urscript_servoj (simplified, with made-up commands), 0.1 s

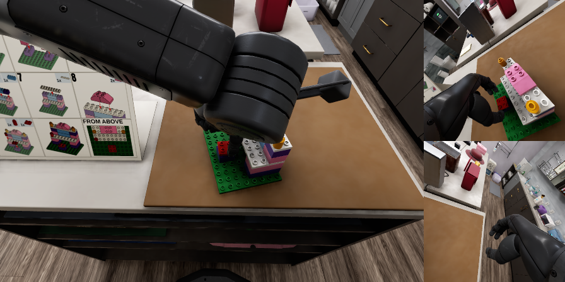R joints 157 50 -104 96 -85 99 -120, 480 -287 314, 0 0 -100, 94 -35 0, 27, tips 15 25 125, 24 67 125, 6 68 126, -10 40 66, -22 39 59. L joints 137 9 -104 118 87 -86 121, 411 -17 78, 0 0 -100, -97 -25 0, 46, tips 15 -16 124, 24 -76 125, 6 -78 125, -10 -40 66, -21 -39 60. Torso joints 166. Base. Head 2 42. Camera 169 1 386, 60 3 -80, 3 -100 -1
right: servoj([2.7436, 0.8731, -1.8143, 1.6794, -1.4897, 1.7330, -2.0903])
right: rq_move(183)
right: set_thumb([0.015, 0.025, 0.125])
right: set_index([0.024, 0.067, 0.125])
right: set_middle([0.006, 0.068, 0.126])
right: set_ring([-0.010, 0.040, 0.066])
right: set_little([-0.022, 0.039, 0.059])
left: servoj([2.3992, 0.1635, -1.8161, 2.0637, 1.5112, -1.4964, 2.1098])
left: rq_move(133)
left: set_thumb([0.015, -0.016, 0.124])
left: set_index([0.024, -0.076, 0.125])
left: set_middle([0.006, -0.078, 0.125])
left: set_ring([-0.010, -0.040, 0.066])
left: set_little([-0.021, -0.039, 0.060])
set_torso([0.166])
set_base([0.000, 0.000, 0.0000])
set_head([0.0338, 0.7336])

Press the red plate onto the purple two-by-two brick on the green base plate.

right: rq_move(182)
right: set_thumb([0.016, 0.025, 0.125])
right: set_little([-0.021, 0.039, 0.059])
left: servoj([2.3975, 0.1627, -1.8176, 2.0648, 1.5090, -1.4957, 2.1121])
left: rq_move(143)
left: set_thumb([0.015, -0.018, 0.124])
left: set_index([0.024, -0.074, 0.125])
left: set_middle([0.006, -0.077, 0.125])
left: set_little([-0.022, -0.039, 0.060])
set_base([0.000, 0.000, -0.0002])
set_head([0.0352, 0.7338])
